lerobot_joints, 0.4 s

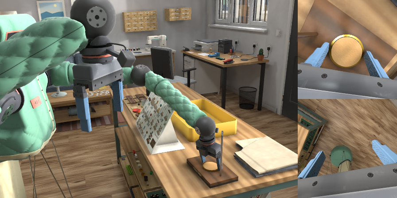R joints 149 81 -120 101 -76 116 -134, 587 -654 520, 0 0 -100, -43 -90 0, 110. L joints 88 5 -107 64 -98 76 -78, 943 -105 44, 18 16 -97, 64 -77 0, 82. Torso joints 648. Base. Camera 707 -1216 742, -3 95 -32, 100 2 -5
{"right_j1.pos": 148.8, "right_j2.pos": 80.9, "right_j3.pos": -119.8, "right_j4.pos": 100.9, "right_j5.pos": -76.0, "right_j6.pos": 116.0, "right_j7.pos": -133.5, "right_grip.pos": 100, "left_j1.pos": 88.3, "left_j2.pos": 5.3, "left_j3.pos": -107.1, "left_j4.pos": 64.1, "left_j5.pos": -98.3, "left_j6.pos": 75.8, "left_j7.pos": -77.9, "left_grip.pos": 75, "t1.pos": 647.6, "forward.pos": 0.0, "left.pos": 0.0, "turn_left.pos": 0.0}

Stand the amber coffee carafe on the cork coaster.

{"right_j1.pos": 148.8, "right_j2.pos": 80.9, "right_j3.pos": -119.8, "right_j4.pos": 100.9, "right_j5.pos": -76.0, "right_j6.pos": 116.0, "right_j7.pos": -133.5, "right_grip.pos": 100, "left_j1.pos": 91.2, "left_j2.pos": 6.1, "left_j3.pos": -105.7, "left_j4.pos": 65.9, "left_j5.pos": -96.8, "left_j6.pos": 78.4, "left_j7.pos": -78.0, "left_grip.pos": 75, "t1.pos": 647.8, "forward.pos": 0.0, "left.pos": 0.0, "turn_left.pos": 0.0}
